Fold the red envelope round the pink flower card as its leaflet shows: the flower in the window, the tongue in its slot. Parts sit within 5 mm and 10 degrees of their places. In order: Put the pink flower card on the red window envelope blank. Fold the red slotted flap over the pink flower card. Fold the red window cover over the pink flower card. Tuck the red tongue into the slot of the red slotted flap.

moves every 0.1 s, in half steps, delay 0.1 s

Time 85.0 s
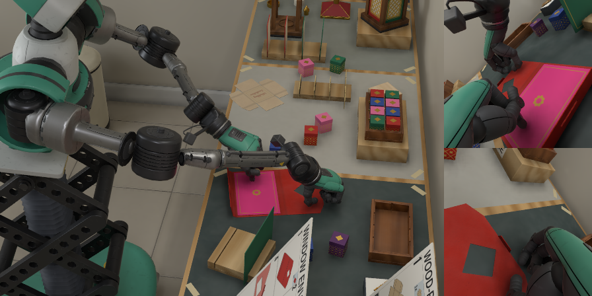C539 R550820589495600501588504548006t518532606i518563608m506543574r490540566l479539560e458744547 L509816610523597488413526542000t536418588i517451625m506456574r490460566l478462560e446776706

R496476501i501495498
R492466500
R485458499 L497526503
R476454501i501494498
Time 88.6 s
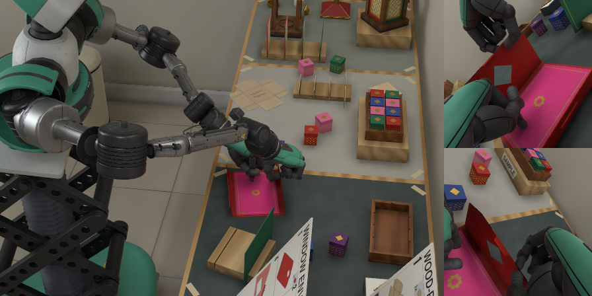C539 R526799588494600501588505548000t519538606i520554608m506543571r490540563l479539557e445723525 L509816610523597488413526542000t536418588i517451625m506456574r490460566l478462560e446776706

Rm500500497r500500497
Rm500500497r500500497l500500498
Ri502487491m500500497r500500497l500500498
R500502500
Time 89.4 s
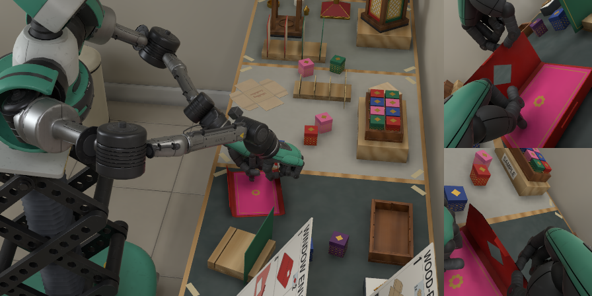C539 R525798588495600501588504548000t518538606i519553608m506543565r491541557l479541552e445723524 L509816610523597488413526542000t536418588i517452625m506456574r490460566l478462560e446776706

R485492497
R485496497
R485498497m500501499r500502499
R483500498
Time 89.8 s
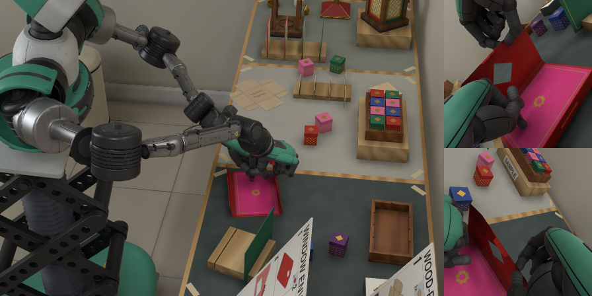C539 R522797588495600501588504548000t519538606i519554609m506544563r490542556l478541551e443722522 L509816610523597488413526542000t536418588i517452625m506456574r490460566l478462560e446776706

R483502498
R484502499e495492497
hold
hold
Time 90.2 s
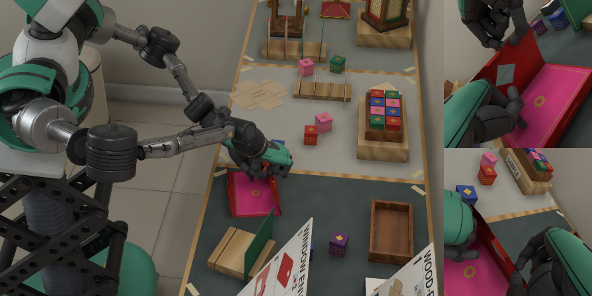C539 R519798587495600501588504548000t519537607i519554609m506545562r490543556l478542551e441721521 L509816610523597488413526542000t536418588i517452625m506456574r490460566l478462560e446776706

R500500500
hold
Rt500511493i502489493
R504500499t500504498i501496498
R508502500t500499500i499500500
R515502501t499499500i499501500
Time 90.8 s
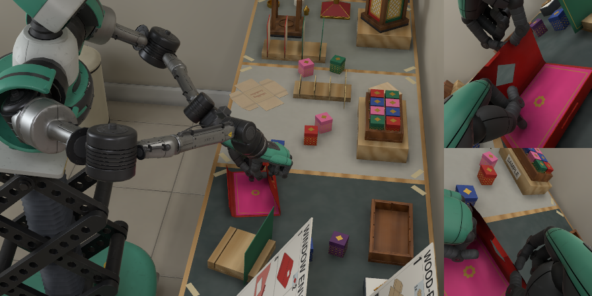C539 R519797587495600501588504548000t520537607i519554609m506545562r490543556l478542551e441721521 L509816610523597488413526542000t536418588i517452625m506456574r490460566l478462560e446776706

R518500500t499498500i499502500
R521498502t500498500i500503500
R520496500t500495499i499507499m500499502r500499501l500499501
R516492497t499497499m500499506r500499502l500499504
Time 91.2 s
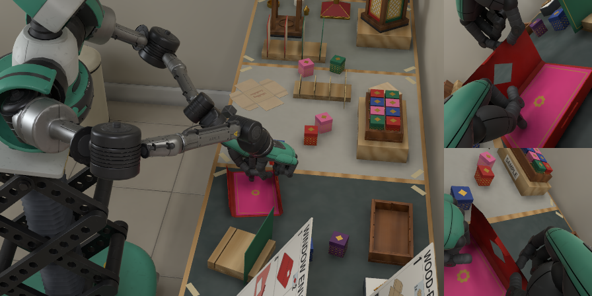C539 R522797587494600500587505548002t519534608i518557609m506545562r490543556l478542551e443721522 L509816610523597488413526542000t536418588i517452625m506456574r490460566l478462560e446776706

R511486494i500504499m500500507r500498506l500499503
R510476492i500501500m500500506r500499504l501498504
R514470489m500500506r500497504l501498503
R514474489m500499505r500498503l501499503
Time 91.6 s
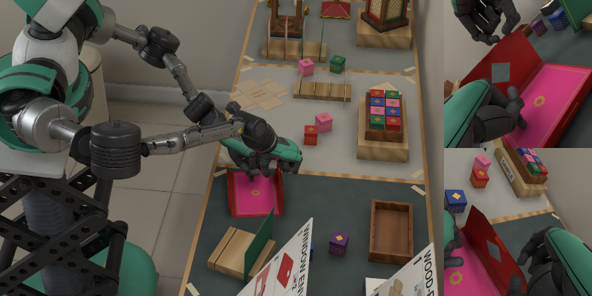C539 R524793586494600500587505548007t518532607i518562608m506544570r490541561l478539556e443721523 L509816610523597488413526542000t536418588i517452625m506456574r490460566l478462560e446776706

R510482492m500500502r500499503
R505492495m500500501r500500502l500500502
Rm500500501r500500502
Rr500501502
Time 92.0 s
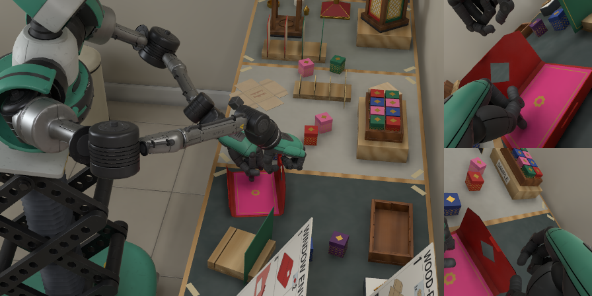C539 R526789585494600500587505548006t518532607i518562608m506544573r490539564l479539558e442720522 L509816610523597488413526542000t536418588i517452625m506456574r490460566l478462560e446776706

hold
Rt500501500
Rt512507502i499505503m500499504r500500501
Rt534521499i498535510m498509530r499500517l500500505
Rt544538489i501561502m496551551r496527548l497508530
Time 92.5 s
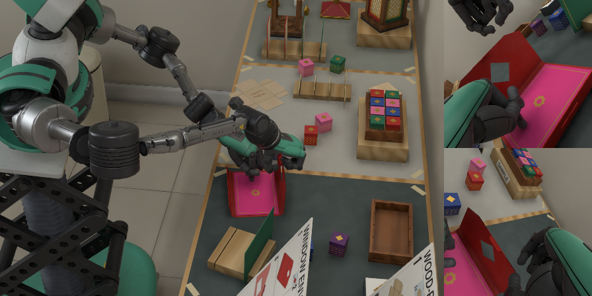C539 R526789585494600500588505548004t525535608i517566611m506543577r490540567l479538559e442720522 L509816610523597488413526542000t536418588i517452625m506456574r490460566l478462560e446776706

Rt535550475i507566488m498596531r492579546l487543544
Rt508552468i508542483m500595499r493598516l478573527
Rt490538474i508518488r496576484l483571499
Ri504506494m501522484r500524488l494535489
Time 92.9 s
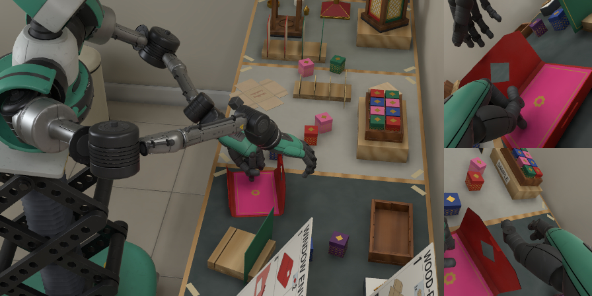C539 R526789585494600500587505548031t567592582i523636603m504639614r482625614l461593604e442720522 L509816610523597488413526542000t536418588i517452625m506456574r490460566l478462560e446776706

Rt492505498i503500501m500500501r501504497l500512492
Rt497493509i502489510m500451521r501478513l501495503
Rt493484516i503481515m501401501r505426509l508458511
Rt483479517i502478515m501403458r507403470l517425489
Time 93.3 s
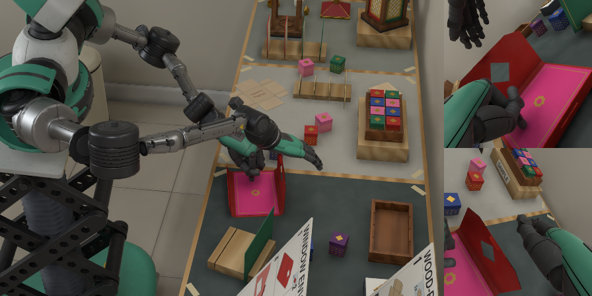C539 R526789585494600500587505548011t554600580i527633607m504619624r484624614l460611595e442720522 L509816610523597488413526542000t536418588i517452625m506456574r490460566l478462560e446776706

Rt480482512i502486509m501443441r505429444l516433460
Rt485492504r503473449l515468454
Rt494496501i500493503r501498478l505495474
Rt499497501m500500493
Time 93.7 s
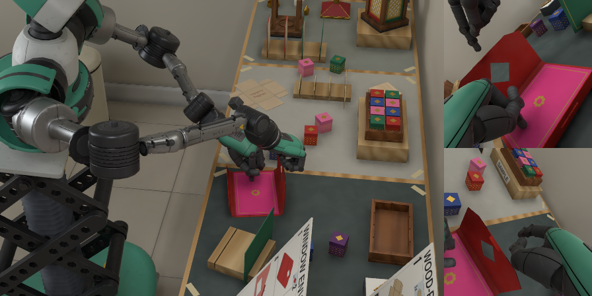C539 R526789585494600500588505548000t533581594i530615619m506539569r490537565l478536561e442720522 L509816610523597488413526542000t536418588i517452625m506456574r490460566l478462560e446776706

R502500498t500497501m500501495r500501495l500501495
R492492491503502497500l500501496
R478482482507502492500e469490468
R456478467508500488500
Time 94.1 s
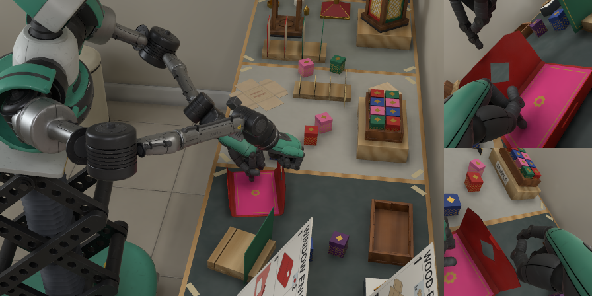C539 R524788584496600502588503548000t533578595i529610621m506540564r490537559l478537555e441720521 L509816610523597488413526542000t536418588i517452625m506456574r490460566l478462560e446776706

R435480457511496485500
R420496454511488485500
R413518455509478486500
R413538459506472489500
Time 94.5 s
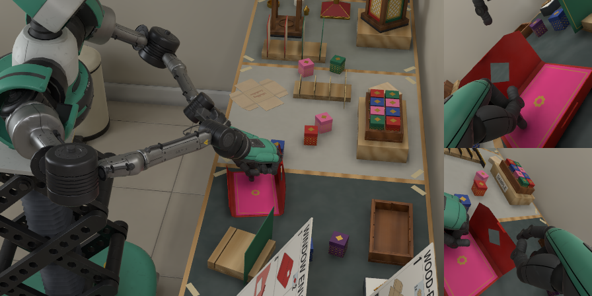C539 R510785575507599509585489552000t533578595i529610621m506540564r490537559l478537554e424723508 L509816610523597488413526542000t536418588i517452625m506456574r490460566l478462560e446776706

R418554462504468491500
R425568465503466493500
R431576466503468495500
R440578470501470496500
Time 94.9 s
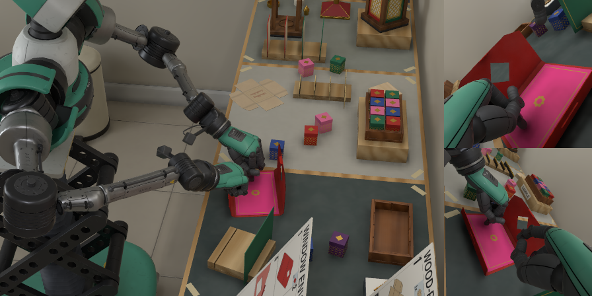C539 R493797568512598514569482570000t533578595i529610621m506540564r490537559l478537554e405733499 L509816610523597488413526542000t536418588i517452625m506456574r490460566l478462560e446776706

R454574477501476496500
R476568485500484498500
R492560491500490500500
R502544498
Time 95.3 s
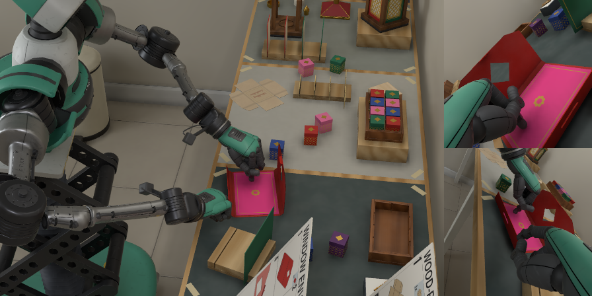C539 R484811563512598517558479579000t533578595i529610621m506540564r490537559l478537554e398737498 L508816610523597488413526542000t536418588i517451625m506456574r490460566l478462560e446776706

R506528499
hold
R504504499
hold
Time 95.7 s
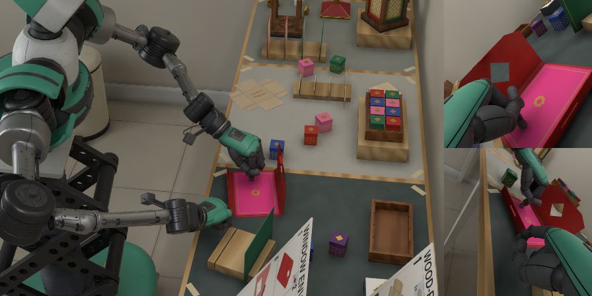C539 R484816563511598517557479580000t533578595i529610621m506540564r490537559l478537554e401738498 L509816610523597488413526542000t536418588i517452625m506456574r490460566l478462560e446776706

hold
R511496506500500498500
R519492510
R524492509
R525496503
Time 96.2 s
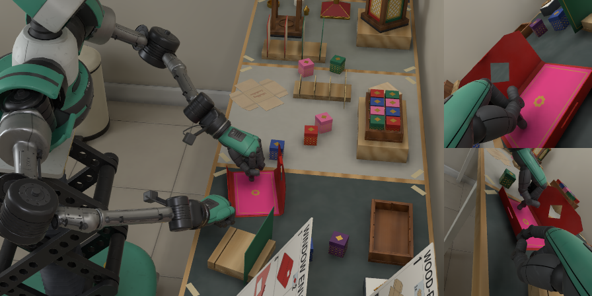C539 R487815564512598517556479580000t533578595i529610621m506540564r490537559l478537554e403738499 L509816610523597488413526542000t536418588i517452625m506456574r490460566l478462560e446776706

R523502501
R520506500
R518508500498500500500i499500501
R516508501
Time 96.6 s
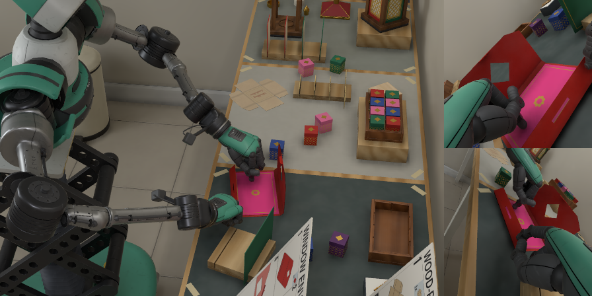C539 R491815565512598517556479580000t533578595i529609621m506540564r490537559l478537554e407737500 L509816610523597488413526542000t536418588i517452625m506456574r490460566l478462560e446776706

R512508499i499500500
R510508500i499501500
R508508498i499501499
hold
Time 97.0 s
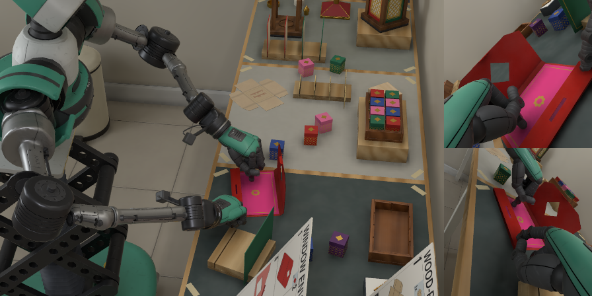C539 R493817565512598517556479580000t533578595i529610622m506540564r490537559l478537554e410737500 L509816610523597488413526542000t536418588i517451625m506456574r490460566l478462560e446776706

R502506500
hold
hold
Ri499499501
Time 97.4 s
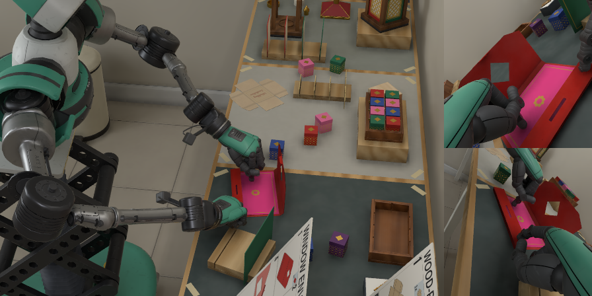C539 R493817565513598517556479580000t533578595i529611621m506540564r490537559l478537554e410737500 L509816610523597488413526542000t536418588i517451625m506456574r490460566l478462560e446776706

R504504499
R508504498
R510506500
R508506500
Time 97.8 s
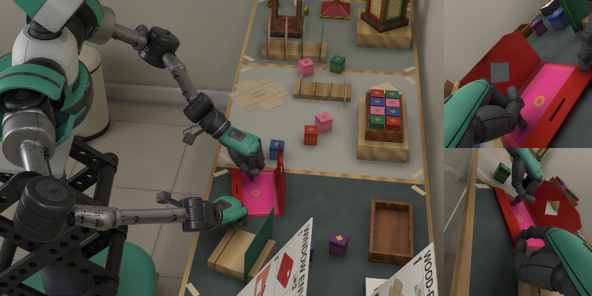C539 R493817565512598517556479580000t533578595i529611621m506540564r490537559l478537554e410738501 L508816610523597488413526542000t536418588i517451625m506456574r490460566l478462560e446776706

Ri500499500
hold
Ri500498500
hold
